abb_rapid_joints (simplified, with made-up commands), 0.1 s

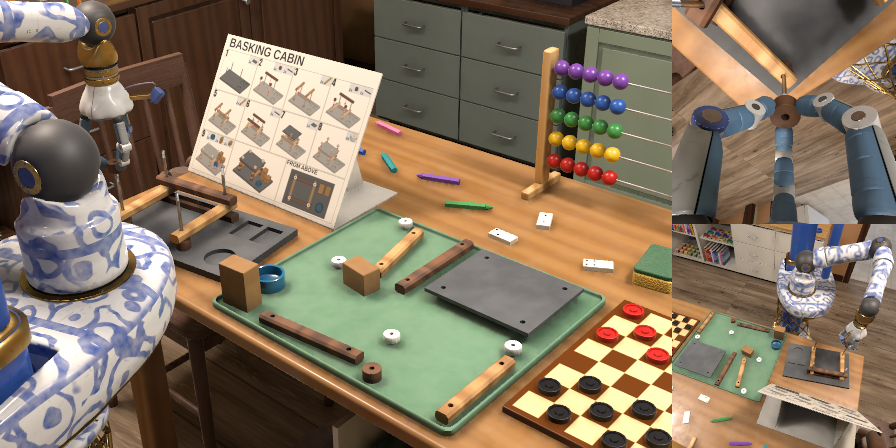R joints -85 67 -84 113 70 77 151, 424 206 154, -1 0 -100, -100 -7 1, 23, tips 0 -17 147, 17 11 146, -17 10 146. Torso joints 533. Base. Camera -786 -801 840, 79 37 -48, 41 -91 -4
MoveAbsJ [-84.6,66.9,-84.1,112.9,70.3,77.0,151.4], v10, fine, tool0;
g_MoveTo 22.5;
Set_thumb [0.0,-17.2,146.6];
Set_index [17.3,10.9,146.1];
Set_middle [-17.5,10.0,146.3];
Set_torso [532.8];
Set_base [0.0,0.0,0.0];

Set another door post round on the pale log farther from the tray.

MoveAbsJ [-84.2,67.2,-83.3,112.7,70.6,76.9,151.3], v40, fine, tool0;
g_MoveTo 8.0;
Set_thumb [0.0,-12.0,144.4];
Set_index [11.0,7.2,143.2];
Set_middle [-9.7,5.6,142.6];
